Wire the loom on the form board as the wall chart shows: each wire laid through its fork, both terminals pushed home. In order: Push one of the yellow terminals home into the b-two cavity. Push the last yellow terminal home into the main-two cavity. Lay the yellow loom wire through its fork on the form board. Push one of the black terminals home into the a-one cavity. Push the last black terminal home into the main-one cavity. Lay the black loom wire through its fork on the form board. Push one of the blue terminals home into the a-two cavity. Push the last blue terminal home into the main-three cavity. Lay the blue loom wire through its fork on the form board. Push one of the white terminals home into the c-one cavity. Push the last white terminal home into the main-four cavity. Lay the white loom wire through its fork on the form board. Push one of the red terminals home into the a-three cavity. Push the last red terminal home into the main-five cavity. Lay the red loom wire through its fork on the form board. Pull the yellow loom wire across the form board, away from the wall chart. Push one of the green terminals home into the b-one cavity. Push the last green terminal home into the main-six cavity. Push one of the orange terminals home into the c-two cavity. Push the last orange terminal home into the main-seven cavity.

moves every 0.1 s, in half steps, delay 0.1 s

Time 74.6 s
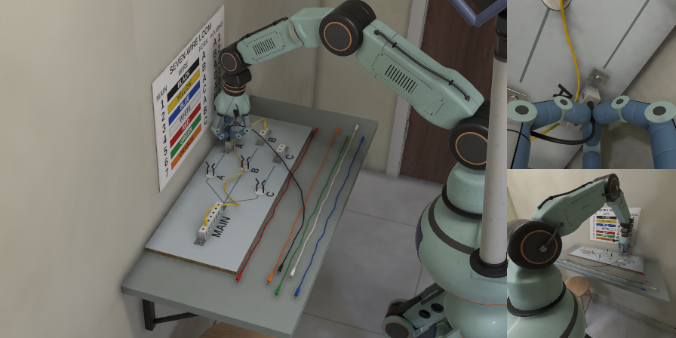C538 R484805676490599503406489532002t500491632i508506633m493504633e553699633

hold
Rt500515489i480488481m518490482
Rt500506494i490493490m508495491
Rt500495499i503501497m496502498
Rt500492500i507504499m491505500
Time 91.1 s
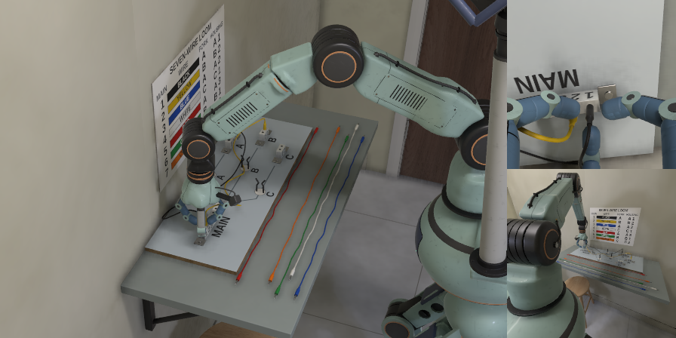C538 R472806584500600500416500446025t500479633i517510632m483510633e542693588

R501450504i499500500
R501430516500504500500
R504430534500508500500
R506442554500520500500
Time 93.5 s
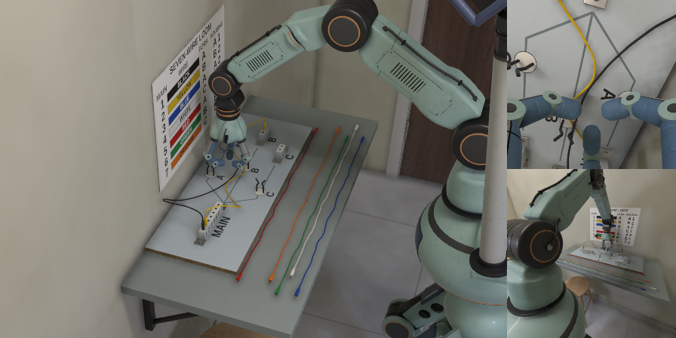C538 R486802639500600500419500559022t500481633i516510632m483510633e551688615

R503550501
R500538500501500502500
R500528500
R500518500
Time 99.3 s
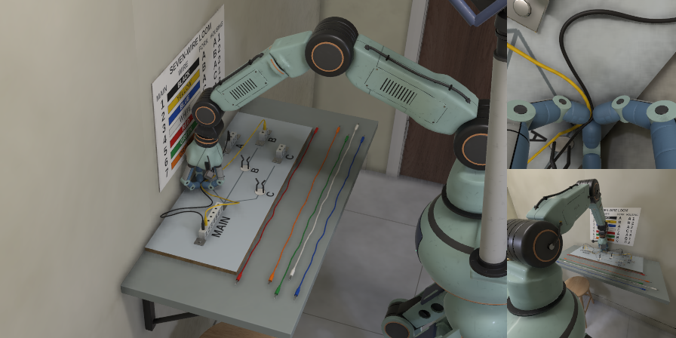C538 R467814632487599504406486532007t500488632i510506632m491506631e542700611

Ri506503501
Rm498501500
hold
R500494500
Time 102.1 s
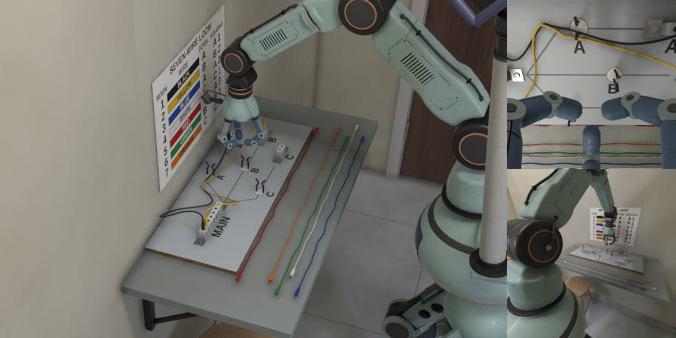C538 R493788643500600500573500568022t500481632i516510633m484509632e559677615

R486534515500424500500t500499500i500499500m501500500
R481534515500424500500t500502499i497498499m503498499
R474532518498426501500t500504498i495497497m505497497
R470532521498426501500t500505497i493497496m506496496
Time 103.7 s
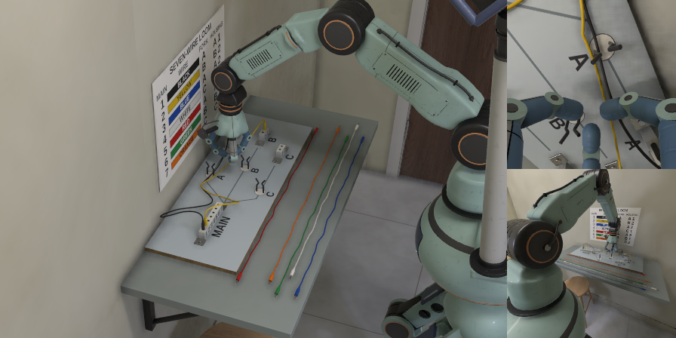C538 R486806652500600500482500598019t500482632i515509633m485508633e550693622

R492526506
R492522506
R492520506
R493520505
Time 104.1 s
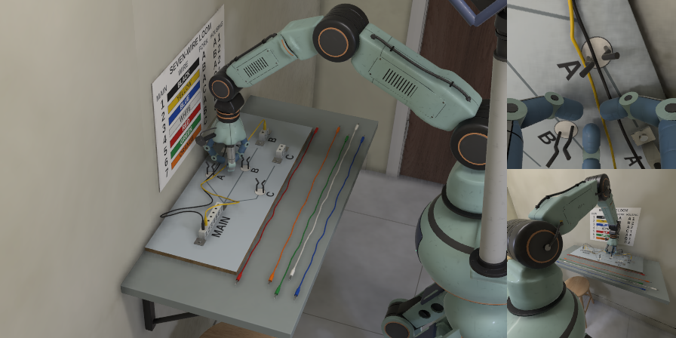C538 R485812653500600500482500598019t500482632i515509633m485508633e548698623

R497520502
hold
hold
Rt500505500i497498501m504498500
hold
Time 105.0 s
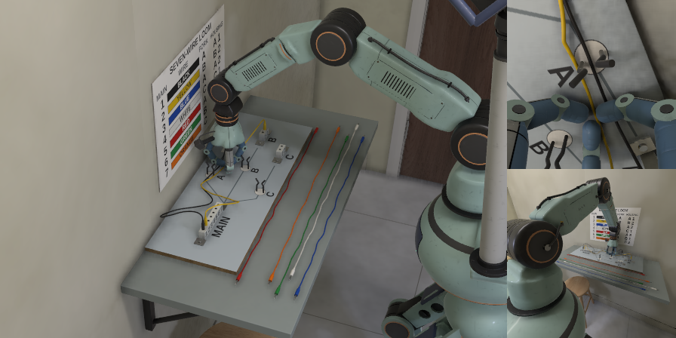C538 R484815653499600500482500598008t500489632i511507632m490506632e547701624

Rt500504500i496497500m504498500
Rt500504500m504498500
Rt500504500i496497500m504498500
Rt500505500i496497500m505497500
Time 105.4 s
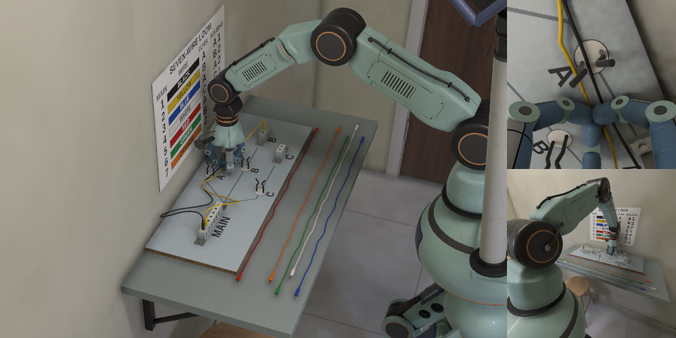C538 R484815653499600500482500598001t500493633i508505633m493504633e547700624

Rt500506500i500499500
Rt500503498i497498497m504498497
Rt500505496i493495495m507495495
Rt500505496
R500502500m507495495
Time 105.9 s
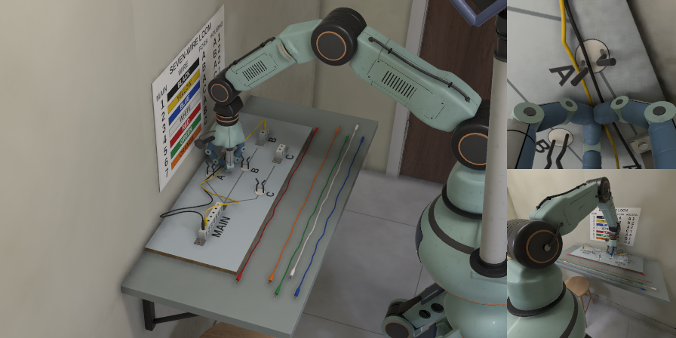C538 R484814653500600500482500598000t500495633i508505634m494504634e547700624

R503480501
R502452503
R503436505
R505436504
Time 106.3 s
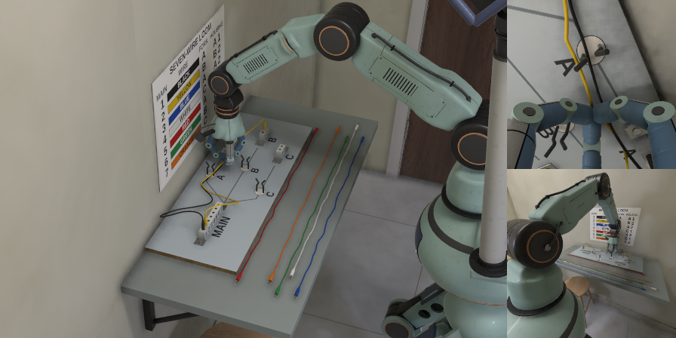C538 R484807654500600500482500598000t500495634i508505634m494504634e549697623

R506444501499506498500
R508452497499514498500
R512470489500528500500
R516488481500538500500
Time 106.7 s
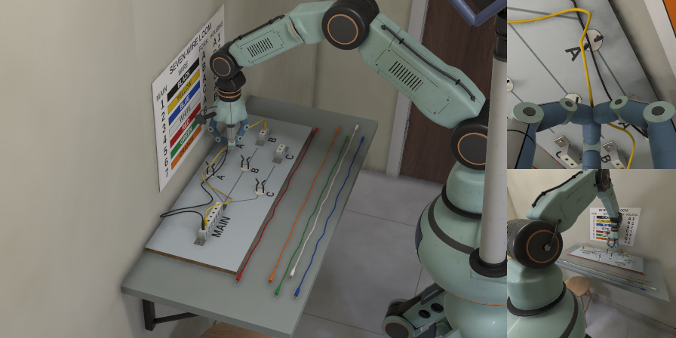C538 R486796653500600500489500599000t500495634i508505634m494504634e552689622

R519496475500544500500
R519500472501546497500
R519508475501540497500
R516518477500528500500
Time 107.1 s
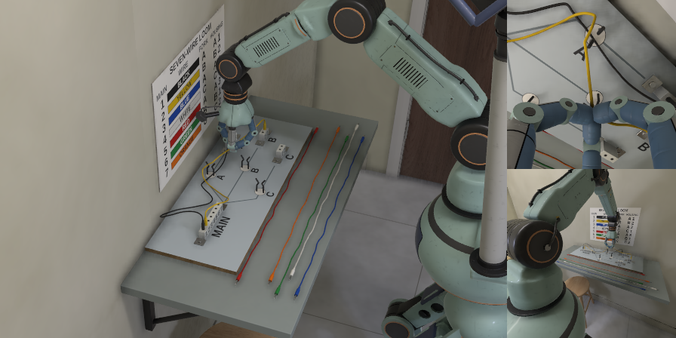C538 R490795648500600500522500597000t500495634i508505634m494504634e555684619

R514530481500516500500
R513536484
R508524490
hold
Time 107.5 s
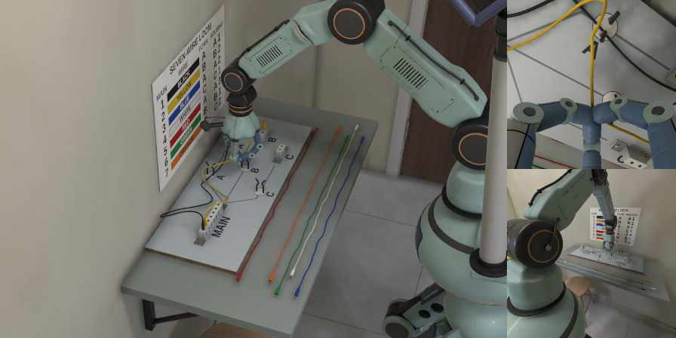C538 R493802644501600500532500595000t500495634i508505634m494504634e554684618

hold
R500514500
R501528502
R501532502
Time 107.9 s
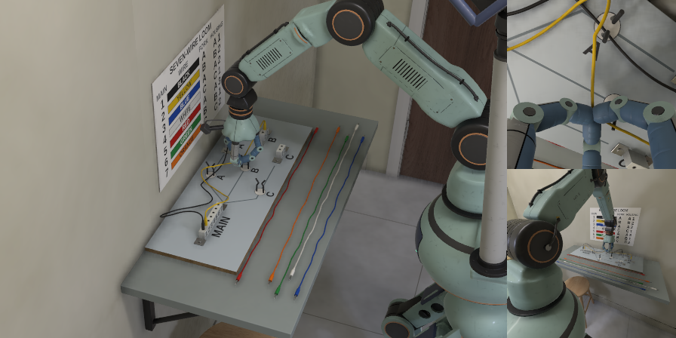C538 R493804644500600500532500595000t500495634i508505634m494504634e554685618

R501530502
R501530502
R501530504
R502524510
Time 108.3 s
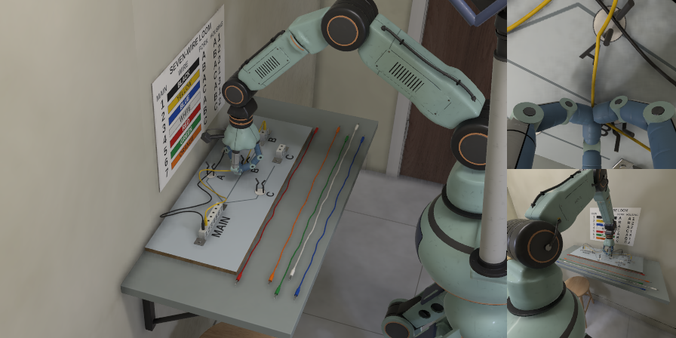C538 R494811644501600500532500595000t500495634i508505634m494504634e552689619

R505518514
hold
R501502502501500502500
hold
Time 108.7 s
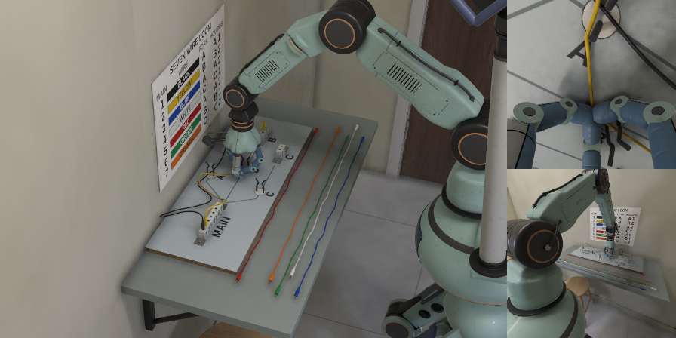C538 R494814646500600500532500595000t500495634i508505634m494504634e551691621

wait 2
Rt500501497i497498496m503498496
Rt500493499i503501498m496502498
Rt500488501i507504499m491505499
Rt500488501i508505500m491505500
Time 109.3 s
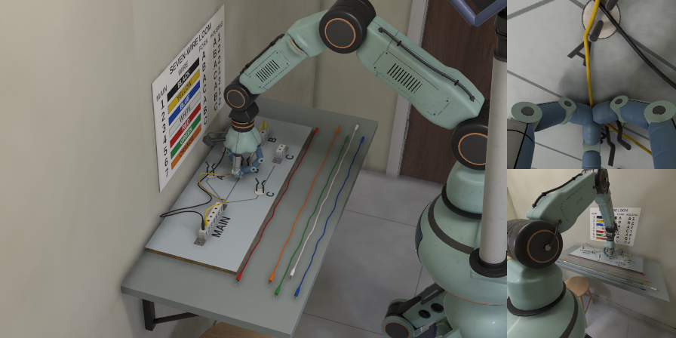C538 R494814646500600500532500595000t500493632i508505633m493504633e551691621

Rt500494499
Rt500498499i503501500
hold
R501494502
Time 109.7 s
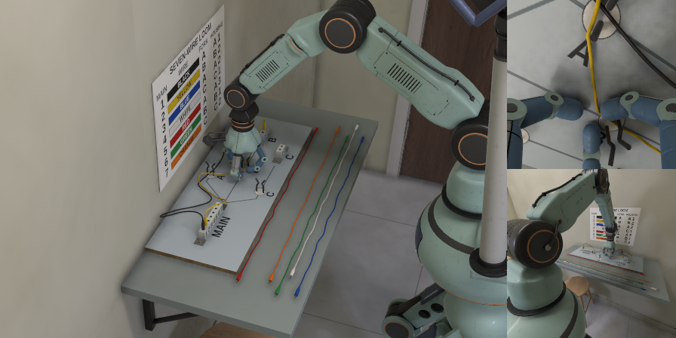C538 R494814646500600500532500595020t500482633i516509632m485509633e551691621

R505460504
R512424506
R524406510500502500500
R537406518499506498500
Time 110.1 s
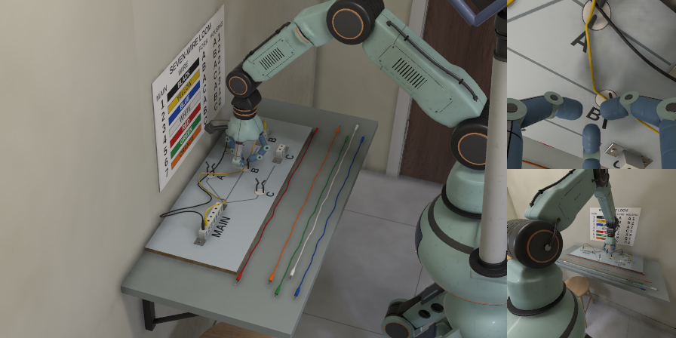C538 R496803648499600501532500595020t500482633i516509632m485509633e554685620

R555424527499520498500
R571448536499536498500
R588474546499552498500
R599492551500562500500
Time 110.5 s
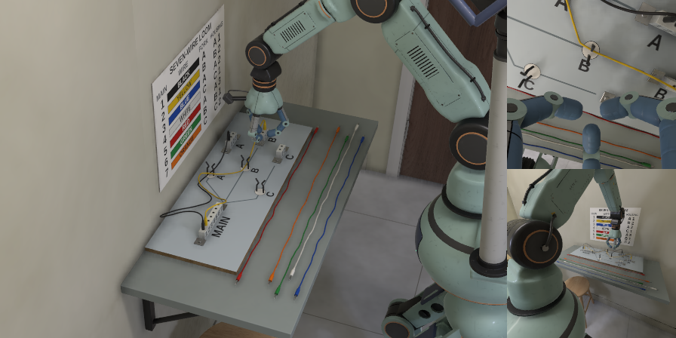C538 R510788654499600500551500586020t500482633i516509632m485509633e566672619

R602498553500566500500
R604500552499568498500
R604500552501568497500
R602500553501568497500
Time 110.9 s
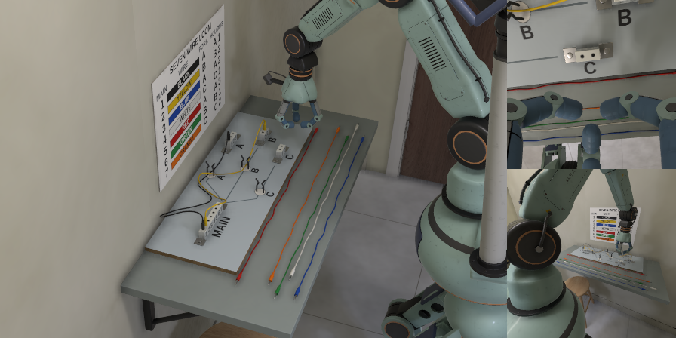C538 R533788666499600499587501550020t500482633i516509632m485509633e577666623

R602500553501568497500
R604500552501566497500
R603504550501564497500
R597510549502560499500
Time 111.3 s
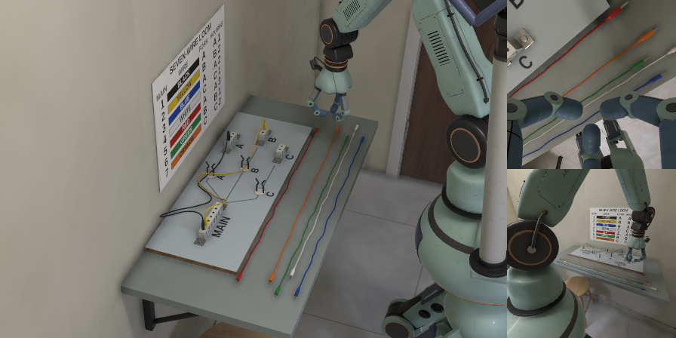C538 R555788678499600500600501500020t500482633i516509632m485509633e586662627

R587530544502548499500
R576554540499534498500
R562580533499516498500
R547588526502504499500
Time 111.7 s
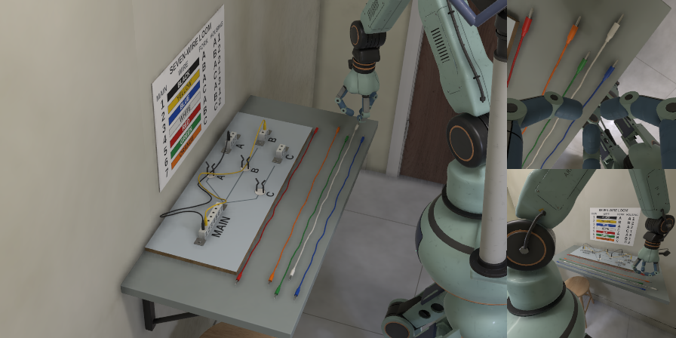C538 R574796688499600499595500468020t500482633i516509632m485509633e592665636

R528558512
R509518503
hold
hold
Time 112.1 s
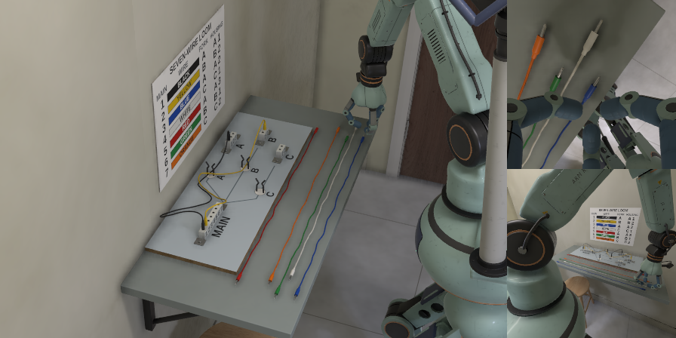C538 R579807690500600500594500467020t500482633i516509632m485509633e592672645

R500522500
R500544500
R498544501
R499532498
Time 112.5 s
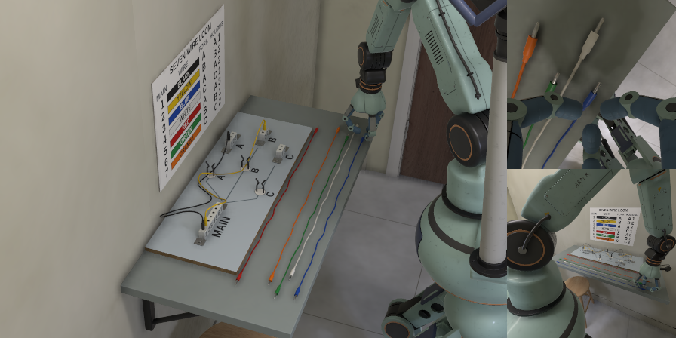C538 R579813690500600500595500467020t500482633i516509632m485509633e591675647

R501524497
R500518500
hold
R500502500
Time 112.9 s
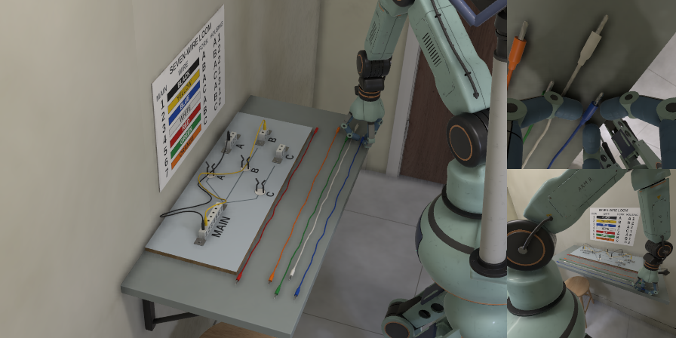C538 R579818690500600500595500467020t500482633i516509632m485509633e590679650

R500500500
hold
Rt500506500i496498501m505497500
Ri496498501
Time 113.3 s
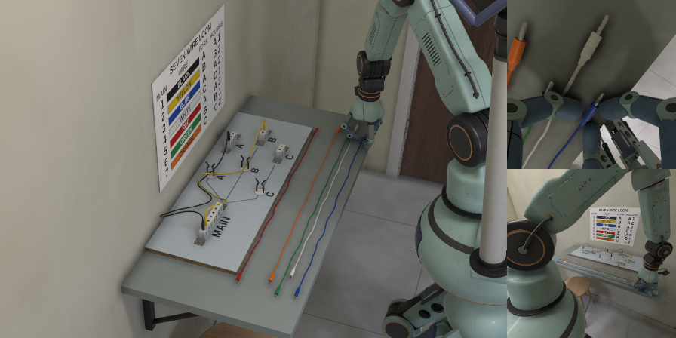C538 R579818690500600500595500467020t500482633i516509632m485509633e590679651

Rt500505500i495498500m505497500
Rt500505499i495497499m505497499
Rt500500499i499500499m505497499
Rm505497499
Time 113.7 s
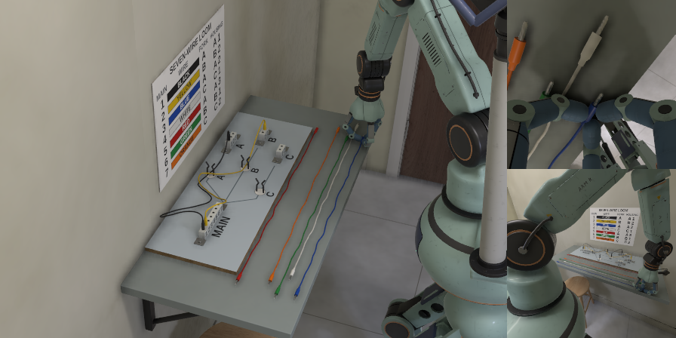C538 R579817690500600500595500467008t500488633i511507633m490506633e590679651

Rt500502499i498498499m501499499
Rt500505498i495496497m503498497
hold
R500504500m503497497
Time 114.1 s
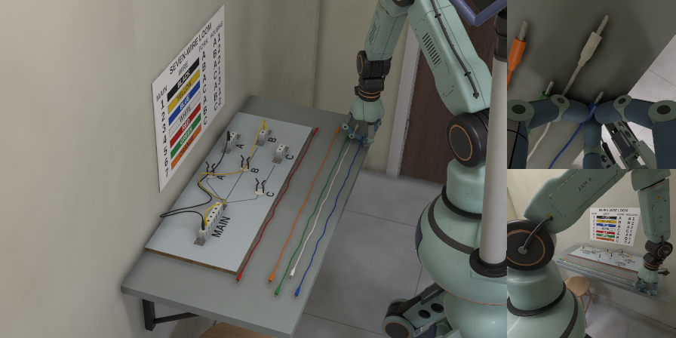C538 R579817690500600500595500467006t500488633i510506632m492506633e590679651

R500506500
Rm502496497
R500502500i497496497m503495497
R496490501501494497500t500504498m503495496
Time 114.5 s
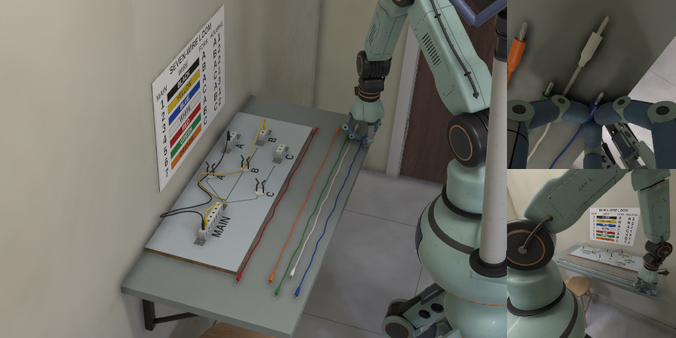C538 R579818690500600500595500467005t500488632i509507632m493506632e590679651

R490476500499484496500i496495497
R476476500498462490500m504494496
R462484502496442483500
R451490503495428479500
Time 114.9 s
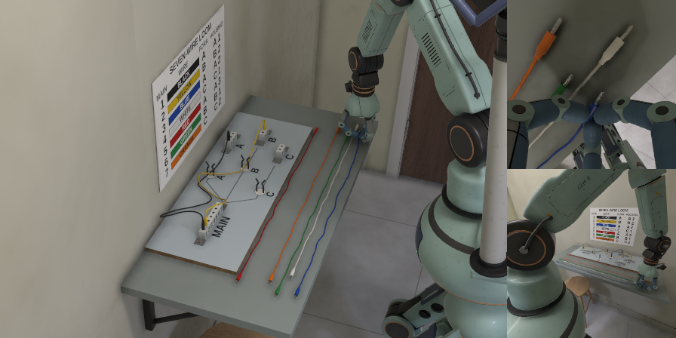C538 R575814690506600500599494488005t500488632i508506632m492506632e588677648

R446492503494420477500
R445494502490416475500
R445494502486416476500
R445494502481420476500
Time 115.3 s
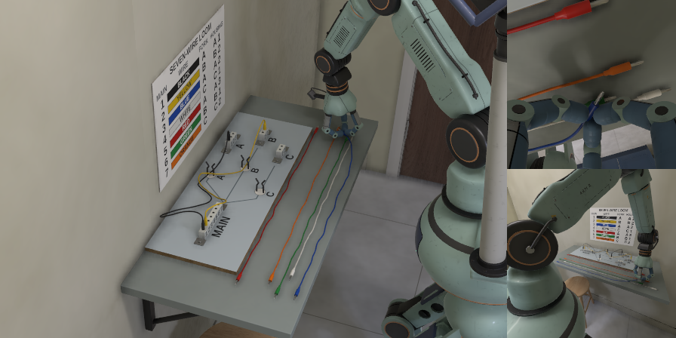C538 R564812691523597503585479548005t500488632i508506632m492505632e578681645

R445494502479422473500
R451500503481430476500i497494496m503494496
R456504504485442481500
R466514504489464488500
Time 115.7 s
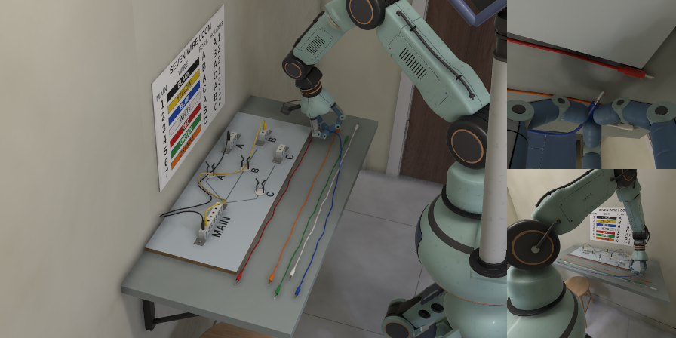C538 R553811691538592506541477588005t500488632i508506632m492505632e568689643

R476522504494484495500
R480516506499494498500
R481504504
R481496501499498506500
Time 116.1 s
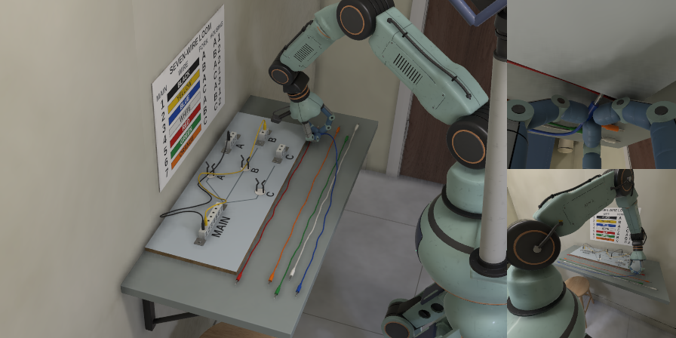C538 R547814692542591508528479594005t500488632i508506632m492505632e563695644

R481494501499498513500
R480492502497496524500t500506497i496495496m507497495
R484490501491492533500i498497498m506498496
R489488505490490538500m507497496
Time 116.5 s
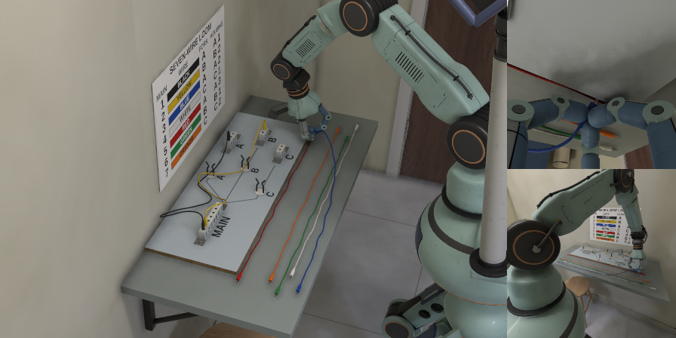C538 R543813692530595507527485595003t500488633i505502629m491504632e565693643

R492488510490490538500i499500499m507496495
R491490511491490533500i499500500m506496496
R489486512494492526500
R493466507496496515500t500504498i499500500
